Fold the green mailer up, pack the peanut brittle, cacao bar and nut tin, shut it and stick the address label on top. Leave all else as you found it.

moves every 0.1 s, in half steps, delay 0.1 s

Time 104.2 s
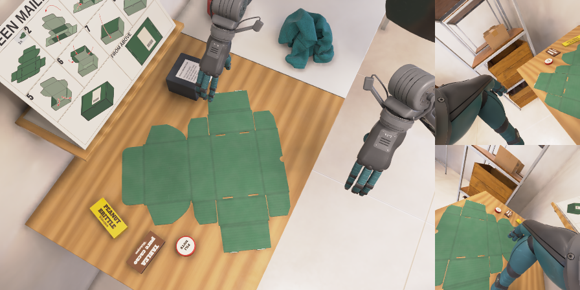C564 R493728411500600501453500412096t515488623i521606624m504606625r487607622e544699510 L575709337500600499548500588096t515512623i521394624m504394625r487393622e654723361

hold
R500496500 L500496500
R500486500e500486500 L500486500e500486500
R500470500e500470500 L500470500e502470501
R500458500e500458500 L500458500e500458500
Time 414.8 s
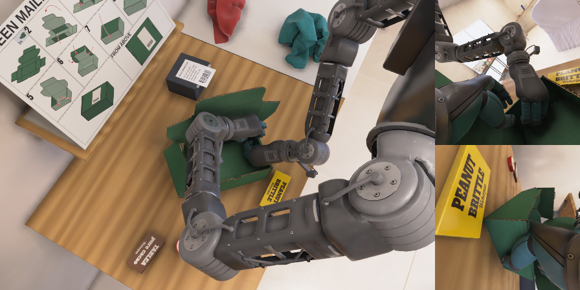C564 R520777378475573563406498465004t517536624i520556624m504554624r488553620e580693430 L515757382512595528405520474021t515472624i524435625m507436625r490460566e492676286

L502514501
L500512500
L497512497
L497512497i500502500
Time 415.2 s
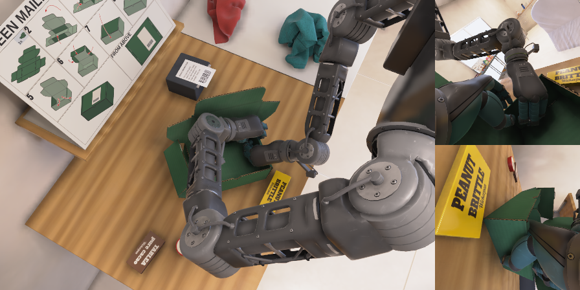C564 R520777378475573563406498465004t517536624i520556624m504554624r488553620e580693430 L516759382512596527406519473022t515472624i524434626m507436625r490460566e492677287

L497514497
Li499503500m500500501
hold
Li499504499
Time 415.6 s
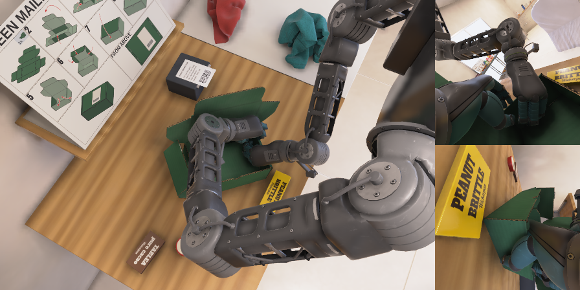C564 R520777378475573563406498465004t517536624i520556624m504554624r488553620e580693430 L516760382512595527406520474022t515471624i524433626m506435625r490460566e492677287

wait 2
L497516497i500504499
L495520496
L496524494i500505499m499501501
R504518508 L494526494499500504500
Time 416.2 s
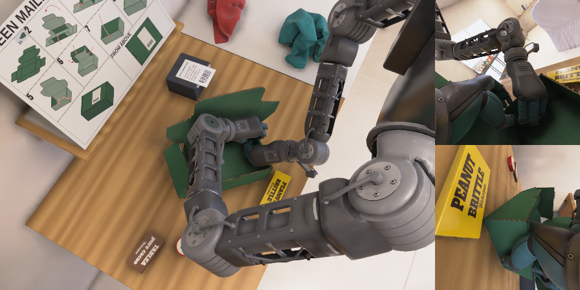C564 R520777378475573563406498465004t517536624i520556624m504555624r488553620e580693430 L516760382513595527406520474022t515471624i524434625m507434625r490460566e493678287

R504520506506500500500
R504520506503500499500 Li500506500m500502501
R505522504501500498500
R505522504500500500500e496502492
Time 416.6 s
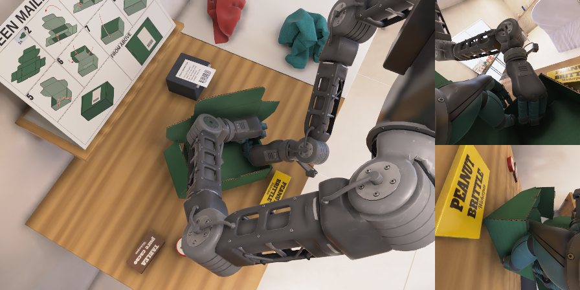C564 R520777378475575562406498465004t515536624i520556624m504555624r488553620e580693430 L516760382514595528406521474023t515471624i524434625m506434626r490460566e493678288

R506522502501500498500 Li499507499m500503499
hold
R508520503503498499500 Li499507499
Lm501503499
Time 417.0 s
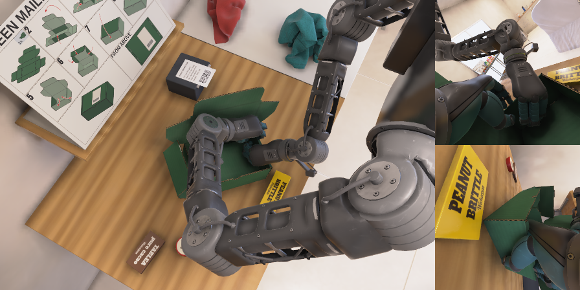C564 R520777378476576560406498465004t514536623i520556624m504555624r488553620e579692431 L516760382514595527406521474022t515471624i524434625m506434626r490460566e493678288

hold
Li499507499
Lm500504499
Li499508499
hold
R506516502 L498520495
R504510501502500501500 L499516496m500504498
R502508501 L499510496
